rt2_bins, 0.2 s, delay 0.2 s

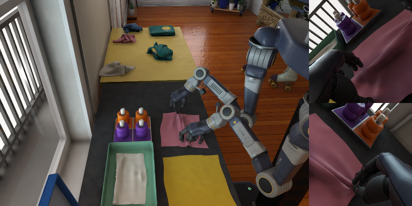R 407 -294 41, 0 -1 -100, 99 16 0, 0, tips 16 39 123, 24 50 125, 7 51 124, -11 43 56, -22 42 51. L 365 -95 21, 14 -2 -99, -98 14 -15, 68, tips 14 -7 125, 24 -89 125, 6 -89 125, -10 -40 66, -21 -39 59. Base. Camera 579 713 848, -4 -80 -60, -100 5 0

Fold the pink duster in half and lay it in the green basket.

0 128 128 128 128 128 128 255 128 128 128 128 128 128 128 128 128 128 128 128 128 128 128 122 128 129 128 128 128 60 128 128 128 128 128 128 128 128 128 128 128 128 128 128 128 128 128 128
